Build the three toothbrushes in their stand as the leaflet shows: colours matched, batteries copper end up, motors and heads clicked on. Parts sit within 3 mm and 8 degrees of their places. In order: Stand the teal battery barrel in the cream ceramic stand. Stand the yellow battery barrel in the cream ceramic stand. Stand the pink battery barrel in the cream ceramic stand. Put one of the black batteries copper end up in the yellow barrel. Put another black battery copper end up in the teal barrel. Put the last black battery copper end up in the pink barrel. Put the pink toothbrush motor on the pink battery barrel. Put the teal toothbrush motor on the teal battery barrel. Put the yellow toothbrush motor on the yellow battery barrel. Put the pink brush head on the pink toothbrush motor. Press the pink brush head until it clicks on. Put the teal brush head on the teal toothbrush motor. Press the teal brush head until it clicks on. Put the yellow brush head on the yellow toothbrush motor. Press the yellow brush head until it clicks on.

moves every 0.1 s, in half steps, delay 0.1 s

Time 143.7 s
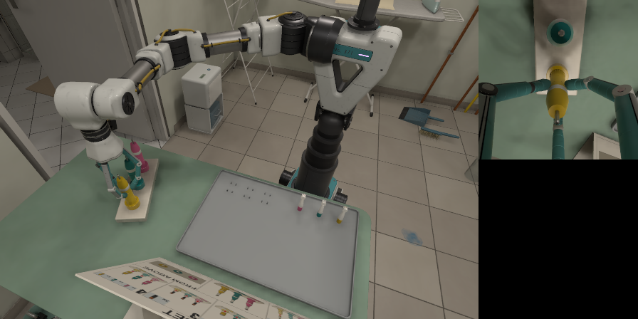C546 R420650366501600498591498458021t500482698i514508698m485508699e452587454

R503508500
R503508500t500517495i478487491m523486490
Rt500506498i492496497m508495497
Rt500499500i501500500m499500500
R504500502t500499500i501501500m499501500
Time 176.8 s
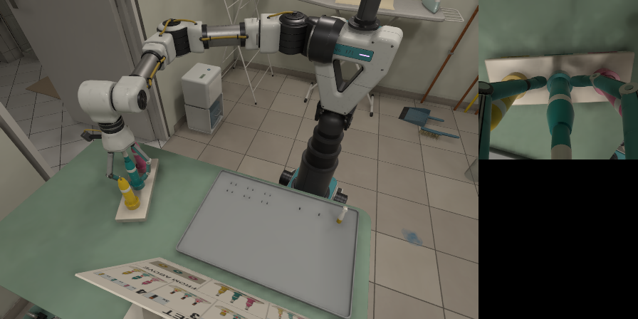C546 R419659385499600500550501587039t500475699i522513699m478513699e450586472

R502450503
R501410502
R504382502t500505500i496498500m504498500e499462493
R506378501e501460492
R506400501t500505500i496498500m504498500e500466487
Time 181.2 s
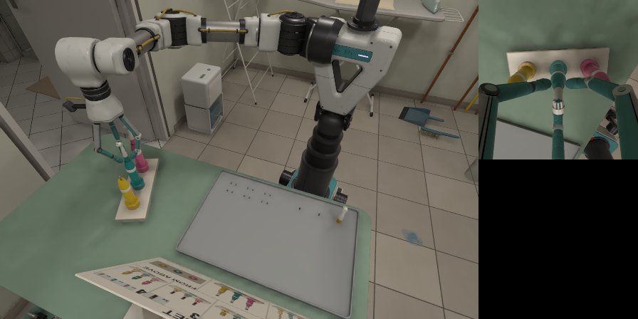C546 R418632385500600500549500587028t500480700i518510700m482510700e450577471

R524380499493498501500t500499500
R556390494483498501500e502472522
R590414488476496501500e502482544
R620448485469496499500e502498567
R636472483468496497500e503504569
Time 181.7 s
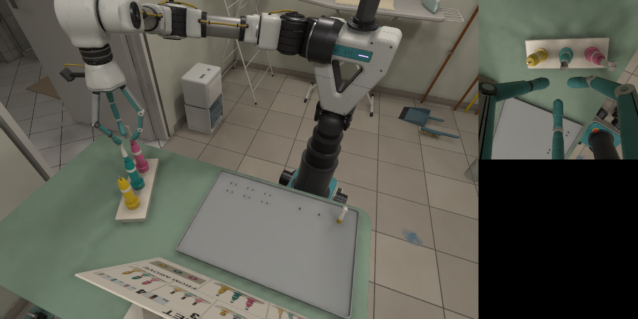C546 R430613383499599488547511587030t500479700i518511700m481510700e450572476

R644492479468496495500
R647502477471494492500
R647508477471494489500
R647510477475494487500
R646514475479494486500
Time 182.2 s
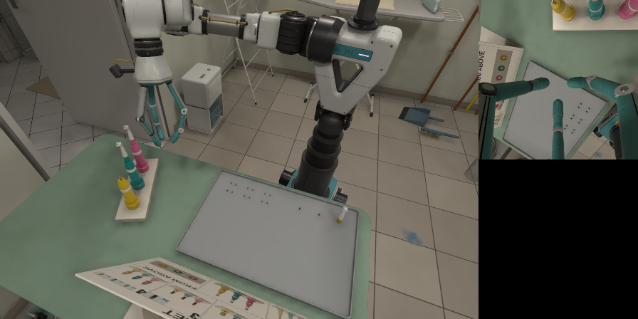C546 R459613377504595468545527585030t500479700i518511700m481510700e451574486

R646514475481492485500
R644516474485492484500e500504497
R644516474489492483500
R644516474495492484500
R643518472498492484500
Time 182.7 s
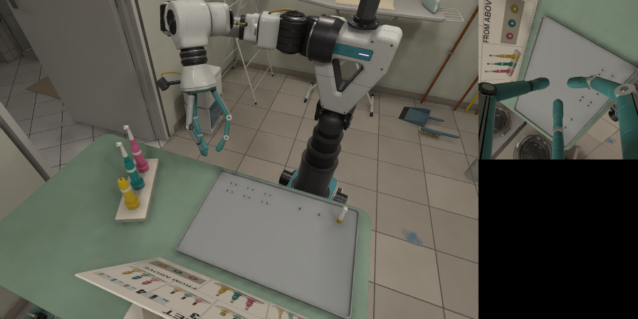C546 R488616371515590459544531584030t500479700i518511700m481510700e450575484

R643520469503492485500
R643520469507492487500e496498417
R645520468510492490500e501490400
R643522469514492492500
R645524471516492495500
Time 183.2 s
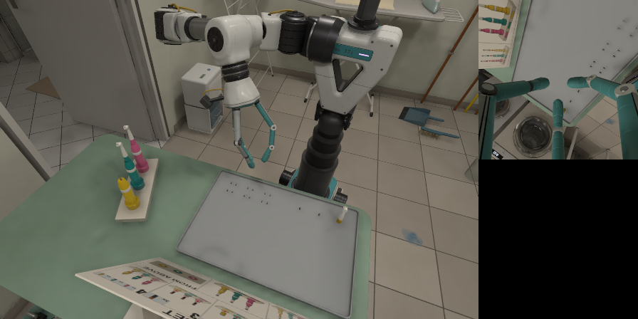C546 R517621365524590465542523588030t500479700i518511700m481510700e450574465

R645524468519492498500
R645526468520492502500
R647528467522492506500e559480338
R647532467523494510500e574474335
R645536468524494514500e590472336
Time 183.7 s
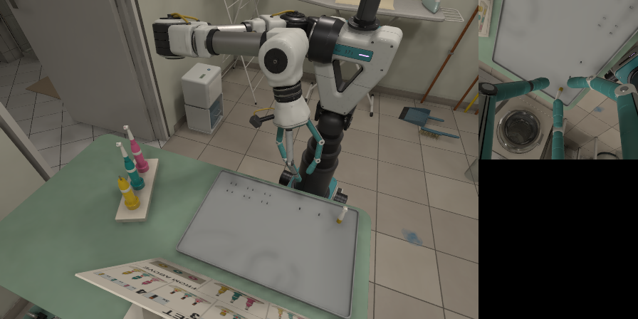C546 R546627360524595480537510592030t500479700i518511700m481510700e460571432

R643546469523494520500
R639554470520496522500
R629572473518496526500
R611588479517496528500
R580596486514496525500
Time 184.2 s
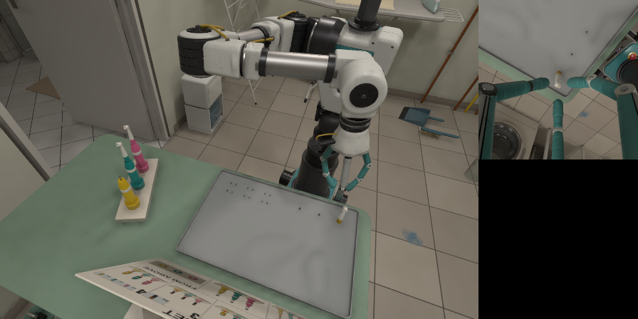C546 R572639355509600496533501594030t500479700i518511700m481510700e485568401

R549592492510496520500e573528441
R523564497
R510534500
hold
hold
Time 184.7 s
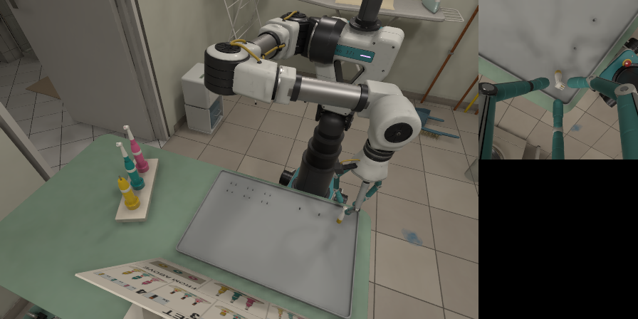C546 R577652354500600500531500595030t500479700i518511700m481510700e494572393

hold
hold
R501526502
R500554500
R501576502
R502582499t500503500i497498500m503499500
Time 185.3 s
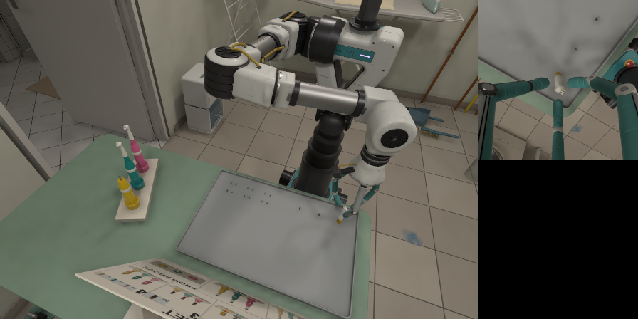C546 R577659354500600500531500595030t500479700i518511700m481510700e494576393

R503570500t500505498i494496498m505497498
R503552500t500502500i498498500m502499500
R501530502
R503514500498500501500t500499501
hold
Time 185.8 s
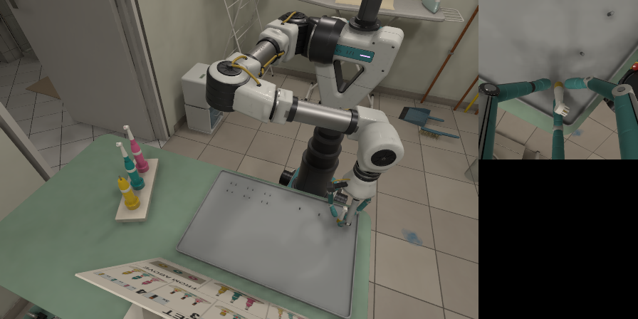C546 R577669354500600500531500595024t500482700i516509700m484509700e495582392

Rt500503500i497499500m503499500
Rt500506500i495497500m505497500
Ri495497500
Rt500506500i495497500m505497500
Rt500506500i495497500m505497500
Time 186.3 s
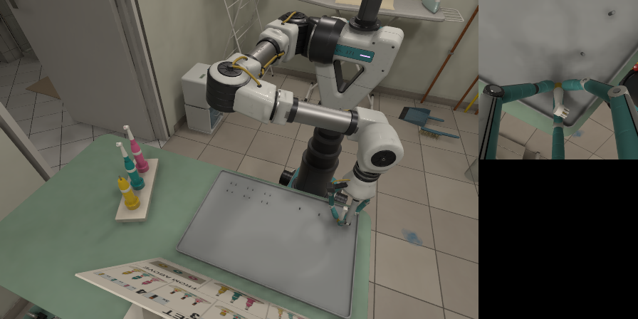C546 R577669354500600500531500595012t500488700i511506700m489506700e495582392

Rt500501499i498499499m501499499
Rt500504498i493496497m506496497
R501500502t500506497i490495495m509495496
Ri491495496
hold
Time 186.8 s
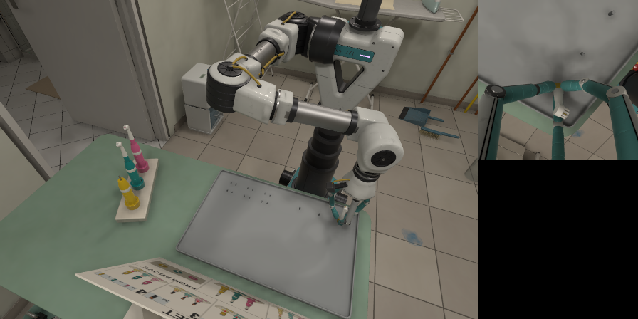C546 R577669354500600500531500595009t500490699i509505699m489506699e495582392

Ri492496497
hold
hold
R503476500500506500500
R501454502500514500500e495470504
R498434501500526500500
